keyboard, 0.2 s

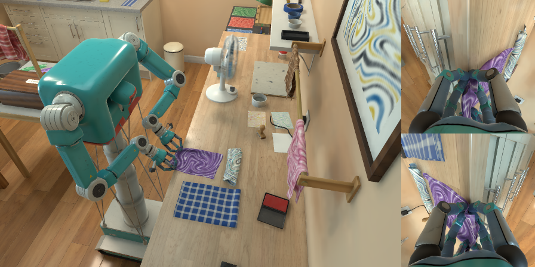R -139 1091 917, 71 70 -6, -38 45 81, 9, tips 0 -11 122, 8 0 121, 0 10 122, -11 0 121. L -115 1096 1038, 68 70 -22, 67 -46 58, 4, tips 0 10 121, 5 0 119, 0 -7 120, -11 0 122. Base. Camera 2011, 0 69 73, 100 1 0

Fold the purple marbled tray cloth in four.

R> a1 r3 x9 thumb 0 6 -4 index -9 0 -7 middle 0 -9 -7 ring 9 0 -7 L> a1 r2 w1 x4 thumb 0 2 1 index 3 0 2 middle 0 -3 2 ring -3 0 3
